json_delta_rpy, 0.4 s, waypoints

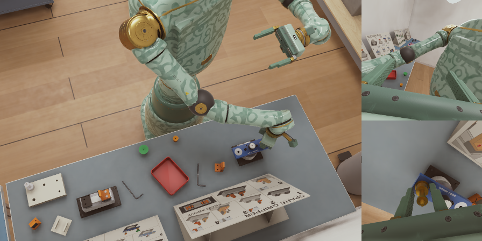R 525 -28 970, 0 -1 -100, 32 -95 1, 33. L 326 65 1299, -37 -93 -7, -93 36 9, 110. Base. Camera 585 -659 2288, -25 31 -92, 69 72 5

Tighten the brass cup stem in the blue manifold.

{"right": {"position": {"x": 0.3, "y": -0.8, "z": 0.0}, "rotation": {"roll": 0.3, "pitch": 0.2, "yaw": 30.6}, "grip": 0.13}}
